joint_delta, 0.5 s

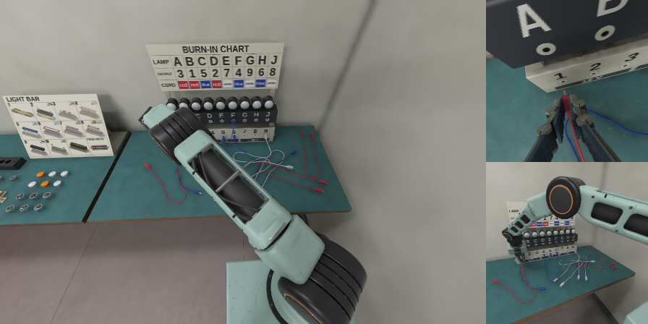R joints -45 68 -13 54 -14 37 52, 687 412 68, 50 -1 -86, -1 -100 1, 11. Torso joints 357. Camera -3 130 708, 64 -4 -77, -6 -100 0

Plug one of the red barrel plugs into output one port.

R516515511462505523481495
